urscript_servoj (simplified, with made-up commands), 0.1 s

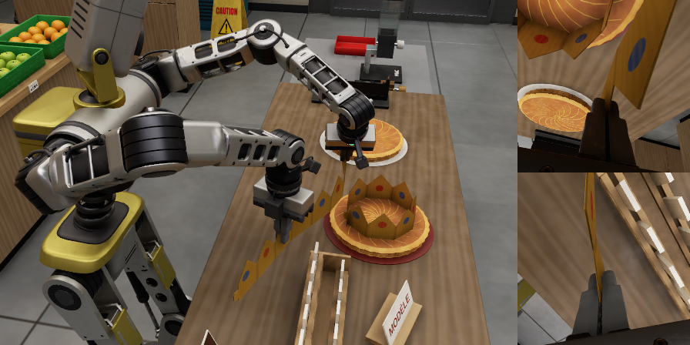R joints 124 16 -129 97 -57 63 -10, 440 -69 176, 0 0 -100, 95 -32 0, 1. L joints 110 18 -125 68 100 -97 -39, 533 247 186, -9 51 -86, -98 -18 0, 1. Torso joints 450. Base. Camera 591 -869 892, -20 80 -57, 97 24 -1
right: servoj([2.1668, 0.2809, -2.2446, 1.6853, -0.9895, 1.0948, -0.1803])
right: rq_move(253)
left: servoj([1.9202, 0.3219, -2.1874, 1.1784, 1.7424, -1.6884, -0.6813])
left: rq_move(253)
set_torso([0.450])
set_base([0.000, 0.000, 0.0000])

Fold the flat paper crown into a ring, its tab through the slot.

right: servoj([2.2005, 0.2579, -2.2559, 1.7377, -0.9710, 1.0608, -0.0158])
right: rq_move(255)
left: servoj([1.9074, 0.3048, -2.1787, 1.1422, 1.7897, -1.7330, -0.5839])
left: rq_move(255)
set_base([0.000, 0.000, -0.0001])
